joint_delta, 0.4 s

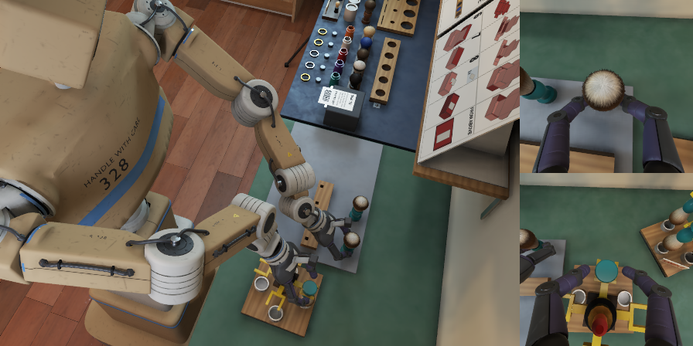R joints 90 -7 -119 71 -58 -26 -99, 529 -54 142, 57 -3 -82, -3 -100 1, 48, tips 0 -33 146, 0 32 147. L joints 64 -2 -98 41 -31 -42 -146, 600 121 52, 66 11 -75, 16 -99 0, 27, tips 0 20 146, 0 -23 147. Torso joints 594. Base. Camera 506 -417 1151, -16 52 -84, 95 33 2

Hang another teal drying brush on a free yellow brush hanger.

R565633553706539464531501t500500500i500500500 L532651563777462472607485t500491497i500514496 B500500500
